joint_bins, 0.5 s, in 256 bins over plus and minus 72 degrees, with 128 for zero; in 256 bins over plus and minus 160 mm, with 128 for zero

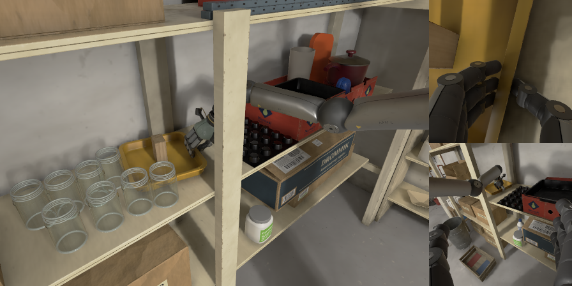R joints 45 45 -18 115 -65 31 165, 484 -58 1352, -1 99 -17, 99 -1 -13, 126, tips 0 -75 145, 23 74 147, 0 74 147, -23 74 147. L joints 54 31 59 46 57 -43 -3, 446 871 1019, 9 52 -85, 60 -71 -37, 9, tips 0 19 145, 23 -8 147, 0 -8 147, -23 -8 146. Torso joints 877. Camera -403 717 1568, 85 8 -52, 8 -100 -1

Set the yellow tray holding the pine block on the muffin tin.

128 128 128 128 128 128 128 255 128 128 128 128 128 128 128 128 128 128 128 128 128 128 128 128 128 128 128 0 128 104 116 128 140 122 128 139 122 128 139 122 128
